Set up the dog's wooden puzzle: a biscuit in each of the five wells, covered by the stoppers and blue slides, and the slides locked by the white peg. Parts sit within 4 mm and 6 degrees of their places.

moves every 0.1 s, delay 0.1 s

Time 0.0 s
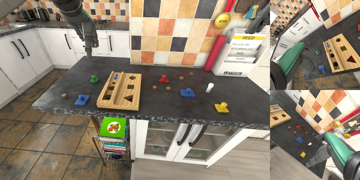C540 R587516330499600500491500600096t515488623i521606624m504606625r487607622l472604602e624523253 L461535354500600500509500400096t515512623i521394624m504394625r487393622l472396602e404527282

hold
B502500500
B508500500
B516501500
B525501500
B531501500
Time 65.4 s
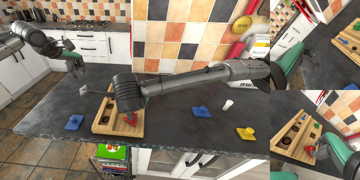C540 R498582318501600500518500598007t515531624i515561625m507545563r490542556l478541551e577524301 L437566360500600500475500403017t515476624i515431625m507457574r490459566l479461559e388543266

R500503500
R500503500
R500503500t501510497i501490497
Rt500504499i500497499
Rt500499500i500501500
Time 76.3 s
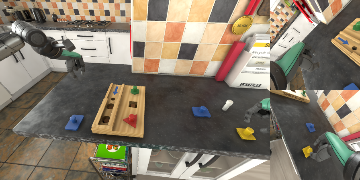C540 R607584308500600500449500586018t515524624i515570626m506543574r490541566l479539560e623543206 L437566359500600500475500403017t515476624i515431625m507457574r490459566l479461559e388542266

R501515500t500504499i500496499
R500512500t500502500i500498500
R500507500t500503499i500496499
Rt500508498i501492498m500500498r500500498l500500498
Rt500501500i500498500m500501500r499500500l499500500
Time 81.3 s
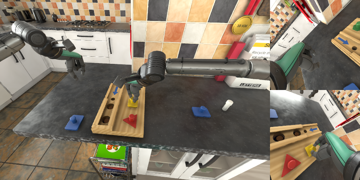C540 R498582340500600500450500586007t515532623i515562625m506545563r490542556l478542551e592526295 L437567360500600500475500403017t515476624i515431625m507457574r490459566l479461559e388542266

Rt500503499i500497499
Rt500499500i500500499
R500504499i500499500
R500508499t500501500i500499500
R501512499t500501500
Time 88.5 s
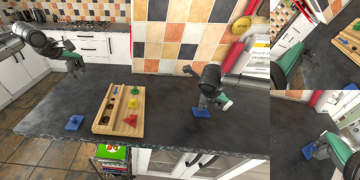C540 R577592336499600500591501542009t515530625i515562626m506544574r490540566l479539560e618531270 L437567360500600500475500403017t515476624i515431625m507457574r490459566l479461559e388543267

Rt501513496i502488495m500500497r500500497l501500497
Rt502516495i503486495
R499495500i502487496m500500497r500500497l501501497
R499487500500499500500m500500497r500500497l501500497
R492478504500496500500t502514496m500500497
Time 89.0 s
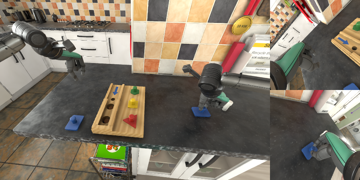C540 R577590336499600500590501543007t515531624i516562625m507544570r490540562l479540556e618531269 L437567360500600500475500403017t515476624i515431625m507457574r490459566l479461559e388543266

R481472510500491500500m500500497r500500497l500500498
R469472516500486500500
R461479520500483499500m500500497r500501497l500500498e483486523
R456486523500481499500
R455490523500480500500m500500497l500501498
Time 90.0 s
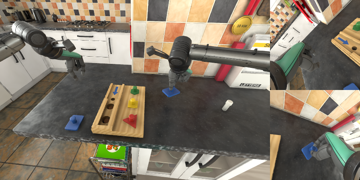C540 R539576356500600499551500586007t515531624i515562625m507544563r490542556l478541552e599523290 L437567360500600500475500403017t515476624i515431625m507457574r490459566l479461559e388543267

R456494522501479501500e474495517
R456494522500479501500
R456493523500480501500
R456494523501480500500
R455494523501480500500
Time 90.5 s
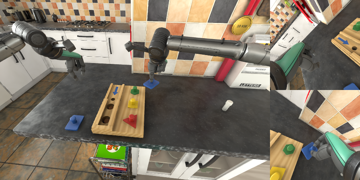C540 R516572368500600499517501598007t515531624i515562625m507545563r490543556l478542551e585522298 L437567360500600500475500403017t515476624i515431625m507457574r490459566l479461559e388543267

R456494523501480501500
R456493524501480501500e467500511
R456494524501480501500
R456494524501480500500
R456498523501480500500
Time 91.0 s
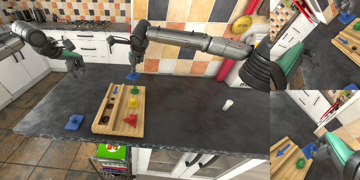C540 R494569379500600499482501598007t515531624i515562625m507545563r490543556l478542551e566523304 L437566359500600500475500403017t515476624i515431625m507457574r490459566l479461559e388542266

R456503523501480501500
R463511520501483501500
R474520515501488501500
R486523508501494500500
R495520503
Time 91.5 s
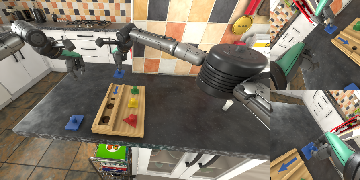C540 R477576387500600500458500591007t515531624i515562625m507545563r490543556l478542551e547530305 L437566359500600500475500403017t515476624i515431625m507457574r490459566l479461559e388542266

R500512501
R501507500500500501500
hold
hold
hold
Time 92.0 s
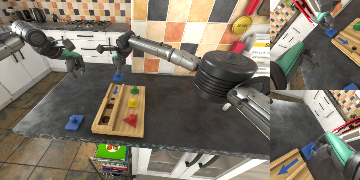C540 R477579388499600500458500591007t515531624i515562625m507545563r490543556l478542551e547532305 L437566359500600500475500403017t515476624i515431625m507457574r490459566l479461559e388542266

R501505500500501500500
R502509499500502500500e502500500
R502511496500502500500
R501508492500502500500
R500506486
R499502482
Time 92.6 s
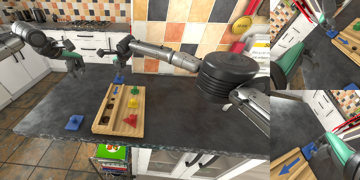C540 R477584386500600500460500592007t515531624i515562625m507545563r490543556l478542551e550532305 L437567360500600500475500403017t515476624i515431625m507457574r490459566l479461559e388543266

R498500476
R498501473
R499501474
R499501480t501510497i501489497
R499501488t500503499i500496499
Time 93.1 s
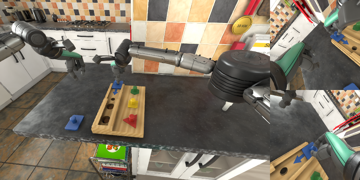C540 R477584374500600500460499592007t515531624i515562625m507545563r490543556l478542551e559531305 L437567360500600500475500403017t515476624i515431625m507457574r490459566l479461559e388542267

Rt500499500i500501500
Rt500499500
Rt500498500i500501500
Rt500497500i500502500
Rt500496500i500503500
hold
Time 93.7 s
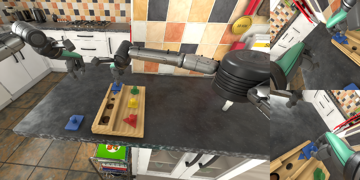C540 R477585372500600500460500592012t515528624i515565626m507545563r490543556l478542551e559531305 L437567360500600500475500403017t515476624i515431625m507457574r490459566l479461559e388542266

Ri500502500m500499504r500499502l500499502
Rm500499506r500498506l501498505
R500499498i500501500r500499505l500499504
R502499492r500499503e507496499
R505500485m500498504r500500502l500500502e512494499
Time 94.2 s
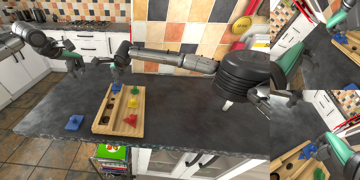C540 R477585372500600500460500592015t515526624i515568626m507544568r490541561l478540555e560531305 L437567360500600500475500403017t515476624i515431625m507457574r490459566l479461559e388542266

R505500477m499499504r500500502e516494498
R504500469r500500502e516495498
R501499462m500500502r500500502l500500502
R498500456m500501502r500500502
R496500453
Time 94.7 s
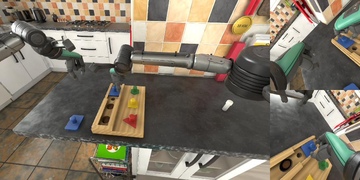C540 R478585357499600500460499592015t515526624i515569626m506543572r490541564l478540558e568528304 L437566360500600500475500403017t515476624i515431625m507457574r490459566l479461559e388542266

R496500453r500499501l501500501e508495498
R496500453r500499501e506493498
R496501453
R496500454l500499500
R496500457
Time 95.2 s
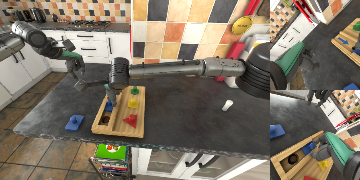C540 R476585333499600501460499592015t515526624i515569626m506544574r490540565l479540559e571527303 L437567360500600500475500403017t515476624i515431625m507457574r490459566l479461559e388543267

R497500465
R497501473e496497501
R498500481e496497501
R499499487e497496500
R500495497
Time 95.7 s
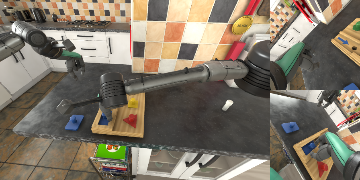C540 R475584318500600500460499592016t515526624i515569626m506544574r490540565l478539559e569525303 L437566359500600500475500403017t515476624i515431625m507457574r490459566l479461559e388542266

R500491503
R501487504i500497499
R500485502
R500490501l501500501
Rm500500501r500500501
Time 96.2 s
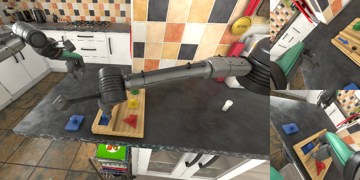C540 R475581319500600500460500592015t515526624i515568625m506544574r490540565l478539559e570524303 L437567360500600500475500403017t515476624i515431625m507457574r490459566l479461559e388543267

hold
hold
R505495501 L500502493
R512490504 L501504486500502500500
R524488509 L501507474500503500500
R535488513 L501510465500505500500
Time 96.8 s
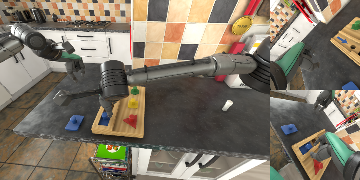C540 R478577320500600500460500592015t515526624i515568625m506543574r490540566l479539560e575523301 L437568356500600500474500404017t515476624i515431625m507457574r490459566l479461559e385543262

R545489516e543499483 L501514457499506500500
R549490517e546497478 L501515453499506500500
R551492519 L502515451499506500500
R551491519 L501514451500507500500
R551492519 L501516455499506500500
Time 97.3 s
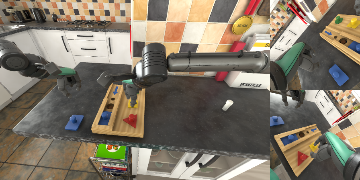C540 R501572329499600500460500592015t515526624i515568625m506543574r490540566l479539560e598523290 L438575334500600500464500407017t515476624i515431625m507457574r490459566l479461559e375542243

R551492519 L501515463499505500500
R550492520 L501513476499504500500
R550492520e526502471 L500511488
R547492519 L500507496
R543493516 L500504499
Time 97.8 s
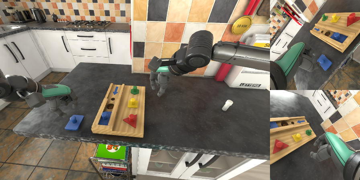C540 R527568339499600500460500592015t515526624i515568625m506543574r490540566l479539560e613526276 L438582320499600500458500409017t515476624i515431625m507457574r490459566l479461559e373540233

R533496512
R522498508
R510499504
hold
hold
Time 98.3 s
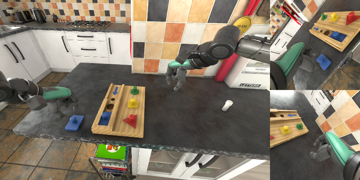C540 R539567344499600500460500592015t515526624i515568625m506543574r490540566l479539560e617527271 L438583320500600500458500409017t515476624i515431625m507457574r490459566l479461559e373540233

hold
L500505499
L500510499500500499500
L499515499
L499517499t500498500i500502500
